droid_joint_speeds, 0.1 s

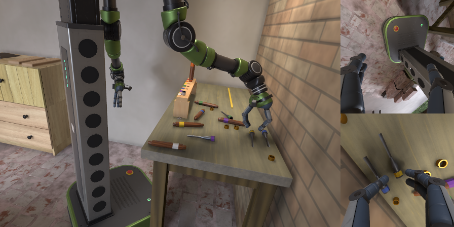R joints 21 8 68 139 57 66, 478 -450 809, -6 -5 -100, -32 95 -3, 35, tips 0 -27 146, 12 25 146, -12 26 147. L joints 61 -3 49 11 -106 17, 139 286 689, -20 -33 -92, -16 -92 36, 126, tips 0 75 145, 12 -74 147, -12 -74 147. Torso joints 771. Base. Camera -302 -886 1181, 54 74 -39, 82 -56 8

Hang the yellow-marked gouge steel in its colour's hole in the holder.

[-0.01, 0.11, -0.35, -0.10, -0.19, 0.17, 0.72, 0.000, 0.000, 0.000, 0.000, 0.000, 0.000, 0.000, 0.000, 0.000, 0.00, 0.00, 0.00, 0.00, 0.00, 0.00, 0.00, 0.000, 0.000, 0.000, 0.000, 0.000, 0.000, 0.000, 0.000, 0.000, 0.000, 0.000, 0.000, 0.00]
